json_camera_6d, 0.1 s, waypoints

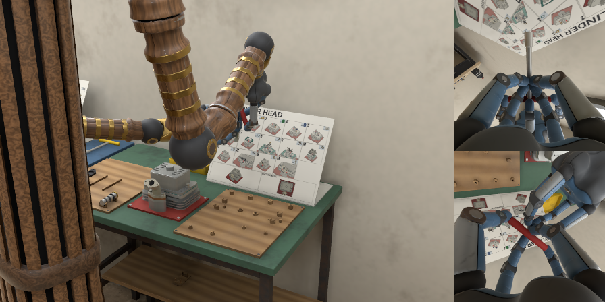R 51 -126 1700, -14 58 80, -24 -80 54, 103, tips 0 -62 178, 14 0 179, 0 61 178, -13 0 179. L 32 -92 1743, 96 -10 26, -28 -18 94, 7, tips 0 13 176, 13 -2 177, 2 -13 176, -13 2 176. Base. Camera 807, 0 -93 -36
{"right": {"position": [0.051, -0.126, 1.700], "rotation": [-0.960, 0.118, -0.253, -0.242, -0.805, 0.542], "gripper": 0.103, "thumb": [0.000, -0.062, 0.178], "index": [0.014, 0.000, 0.179], "middle": [0.000, 0.061, 0.178], "ring": [-0.013, 0.000, 0.179]}, "left": {"position": [0.032, -0.092, 1.743], "rotation": [0.052, 0.978, 0.202, -0.275, -0.180, 0.944], "gripper": 0.007, "thumb": [0.000, 0.013, 0.176], "index": [0.013, -0.002, 0.177], "middle": [0.002, -0.013, 0.176], "ring": [-0.013, 0.002, 0.176]}, "base": [0.000, 0.000, 0.000]}

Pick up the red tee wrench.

{"right": {"position": [0.051, -0.126, 1.700], "rotation": [-0.960, 0.118, -0.253, -0.242, -0.804, 0.543], "gripper": 0.088, "thumb": [0.000, -0.033, 0.170], "index": [-0.025, 0.000, 0.149], "middle": [0.000, 0.019, 0.164], "ring": [0.023, 0.000, 0.149]}, "left": {"position": [0.031, -0.092, 1.743], "rotation": [0.050, 0.978, 0.204, -0.276, -0.183, 0.943], "gripper": 0.007, "thumb": [0.000, 0.013, 0.177], "index": [0.010, 0.003, 0.175], "middle": [0.001, -0.012, 0.176], "ring": [-0.012, -0.003, 0.176]}, "base": [0.001, 0.000, -0.001]}
